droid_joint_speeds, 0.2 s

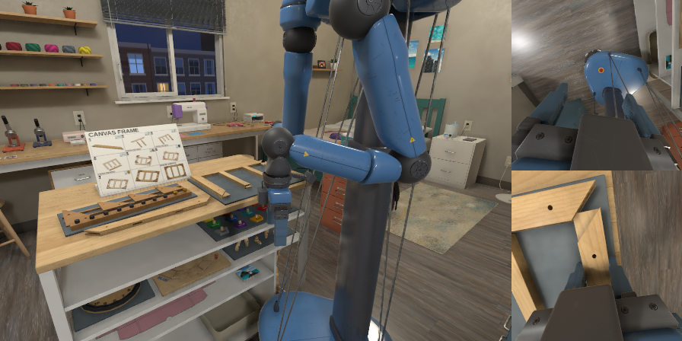R joints 91 3 92 6 -85 -32, 93 -629 25, 10 -17 -98, -86 -51 0, 40. L joints -4 -32 138 0 -107 4, 235 206 115, 0 0 -100, 0 -100 0, 94. Torso joints 747. Base. Camera 356 799 472, -11 -94 -31, -99 12 -1

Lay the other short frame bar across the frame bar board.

[-0.08, 0.14, -0.17, -0.01, 0.04, 0.07, 1.00, -0.01, 0.00, 0.00, 0.00, 0.00, 0.01, 0.00, 0.000, 0.000, 0.000, 0.00]
